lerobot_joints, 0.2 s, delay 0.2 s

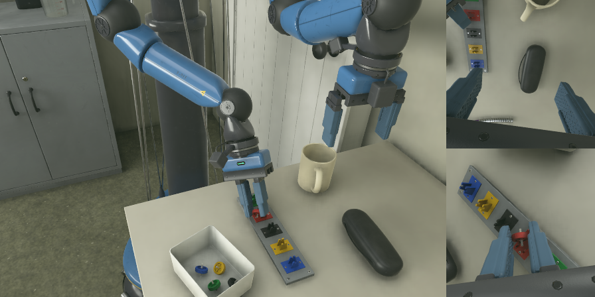R joints -46 8 65 -24 -49 -86, 465 82 42, 52 10 -85, -48 -78 -39, 23. L joints 3 15 100 0 -115 -3, 512 239 243, 0 0 -100, 0 100 0, 94. Torso joints 845. Camera 975 -109 602, -78 18 -60, 22 97 0
{"right_j1.pos": -45.7, "right_j2.pos": 8.4, "right_j3.pos": 65.2, "right_j4.pos": -23.9, "right_j5.pos": -48.8, "right_j6.pos": -85.9, "right_grip.pos": 24, "left_j1.pos": 3.1, "left_j2.pos": 14.9, "left_j3.pos": 99.8, "left_j4.pos": 0.0, "left_j5.pos": -114.7, "left_j6.pos": -3.1, "left_grip.pos": 100, "t1.pos": 845.0}

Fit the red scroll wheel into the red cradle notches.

{"right_j1.pos": -51.7, "right_j2.pos": 7.5, "right_j3.pos": 63.8, "right_j4.pos": -38.8, "right_j5.pos": -46.2, "right_j6.pos": -97.6, "right_grip.pos": 0, "left_j1.pos": 3.3, "left_j2.pos": 14.7, "left_j3.pos": 100.1, "left_j4.pos": 0.0, "left_j5.pos": -114.7, "left_j6.pos": -3.2, "left_grip.pos": 100, "t1.pos": 845.0}
